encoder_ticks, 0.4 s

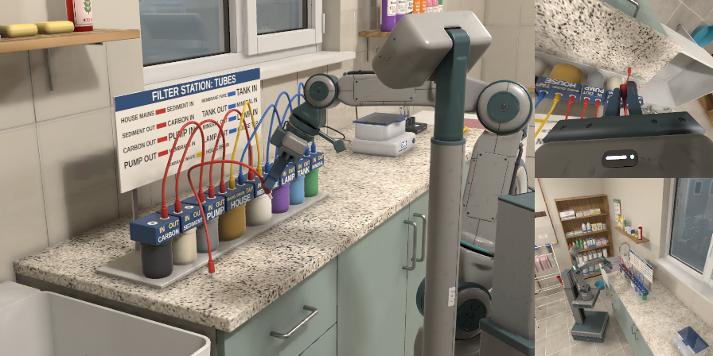R joints -82 -20 -41 109 -4 58 -20, 391 224 1112, 27 44 -86, -87 49 -2, 13. Torso joints 369. Base. Camera -928 884 1523, 86 -43 -26, -45 -89 -2
1116,1818,1579,3282,2005,2703,1816,13,369,0,0,2048

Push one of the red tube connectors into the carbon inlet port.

1315,1832,1871,3434,1898,2311,2148,0,369,0,0,2048
